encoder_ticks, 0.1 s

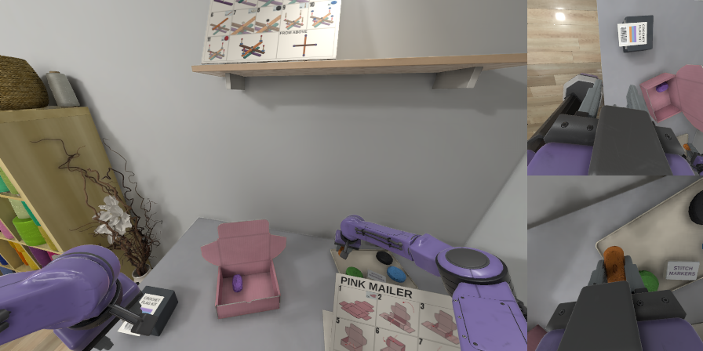R joints 98 60 53 66 -74 -58 63, 601 -552 879, 28 -21 -94, -61 -79 0, 34. L joints 152 49 47 132 -46 -90 143, 409 195 1112, 26 13 -96, 73 -67 11, 47. Torso joints 790. Base. Camera 139 -28 1539, 87 -26 -43, -29 -96 0
3164,2730,2649,2800,1211,1391,2761,34,3783,2603,2588,3545,1526,1021,3671,47,790,0,0,2048

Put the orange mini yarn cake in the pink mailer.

3235,2760,2624,2960,1139,1349,2881,34,3783,2602,2589,3544,1527,1021,3671,47,789,0,0,2048
